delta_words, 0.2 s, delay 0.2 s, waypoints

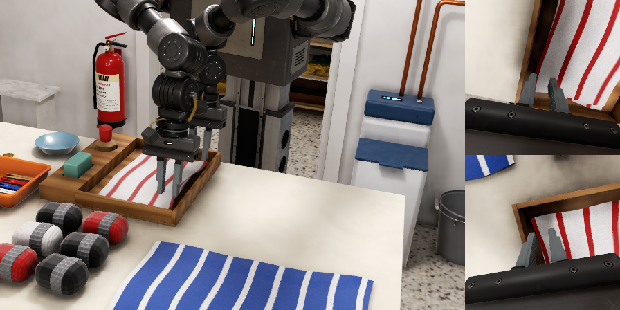R -100 606 1095, -4 98 -17, -97 0 24, 22. L -46 606 1278, -5 99 -16, -97 -1 25, 22. Base. Camera 658, 3 43 90, 100 -6 0

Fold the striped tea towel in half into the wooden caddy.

R left 1 up 45 away 3 tipaway 0 open 6 L right 6 up 43 near 2 tipaway 0 open 5 B500500500
